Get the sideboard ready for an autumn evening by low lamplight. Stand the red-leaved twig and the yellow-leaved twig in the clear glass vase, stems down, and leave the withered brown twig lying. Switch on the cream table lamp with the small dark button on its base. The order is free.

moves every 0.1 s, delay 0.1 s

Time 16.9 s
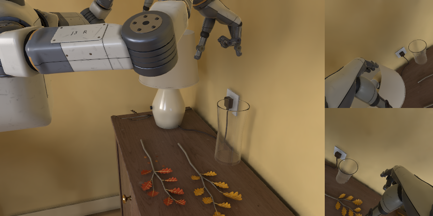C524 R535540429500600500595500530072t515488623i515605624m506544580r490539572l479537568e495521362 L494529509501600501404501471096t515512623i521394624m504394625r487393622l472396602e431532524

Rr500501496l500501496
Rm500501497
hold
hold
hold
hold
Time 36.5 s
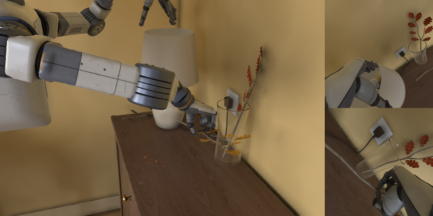C524 R532609449519597485583492554000t518536605i519552607m507545562r490543556l478542551e494544377 L494529509501600501404501471096t515512623i521394624m504394625r487393622l472396602e431532524

R509455509490489490500e505472508
R511456509490489490500e504471510
R513455510490489489500e502474509
R514457509490490489500
R514457510490490489500
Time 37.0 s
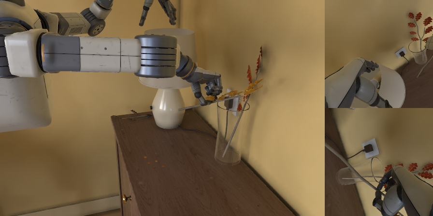C524 R539583454543587474568488573000t518536605i519552607m507545562r490543556l478542551e496531380 L494529509501600501404501471096t515512623i521394624m504394625r487393622l472396602e431532524

R515458510489490489500t500509496i502490493
R517458509489490488500
R517461508490490488500
R518463508490491488500
R519466507489492488500
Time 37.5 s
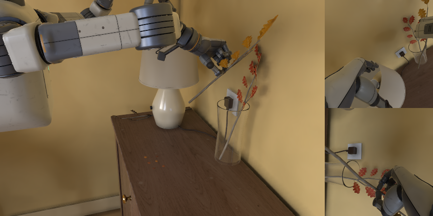C524 R548560458565569468550491586000t518536605i520552607m507545562r490543556l478542551e495518385 L494529509501600501404501471096t515512623i521394624m504394625r487393622l472396602e431532524

R519468507489492488500
R520470506488492488500e494483509
R521475504488493488500e494485510
R521479503489494488500e494487509
R519482502490494489500e494488509
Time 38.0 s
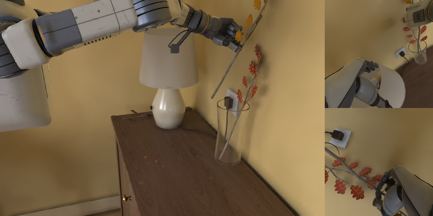C524 R560543461583544466537502593000t518536605i520552607m507545562r490543556l478542551e492509391 L494529509501600501404501471096t515512623i521394624m504394625r487393622l472396602e431532524

R516485501492495491500e496492507
R512491501494497493500
R507495501
hold
hold
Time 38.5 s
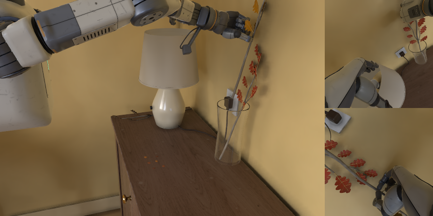C524 R567537462590530467532508594000t518536605i520552607m507545562r490543556l478542551e490506394 L494529509501600501404501471096t515512623i521394624m504394625r487393622l472396602e431532524

hold
R499513501501501499500
R497527502502502499500
R495539503503503498500t500508497i502489492
R494544502503503498500
R492546502503504498500
